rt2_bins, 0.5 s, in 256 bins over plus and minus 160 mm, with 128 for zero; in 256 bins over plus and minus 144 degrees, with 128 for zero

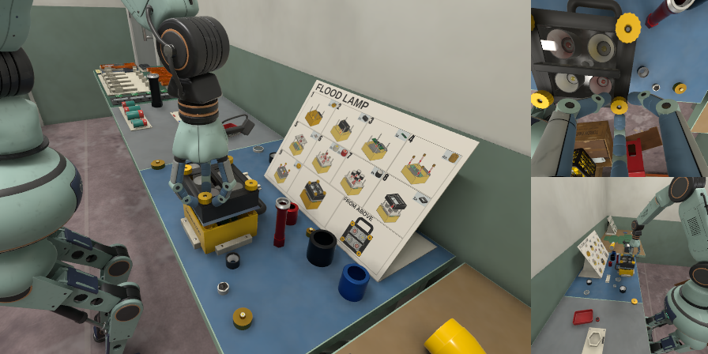R 270 -398 138, 1 1 -100, -42 -91 -1, 29, tips 0 -23 147, 20 11 147, -20 12 147. Base. Camera 124 -820 459, 46 71 -53, 85 -52 5

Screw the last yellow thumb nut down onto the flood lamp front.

0 128 128 128 128 128 138 202 128 128 128 128 128 128 128 128 128 128 128 128
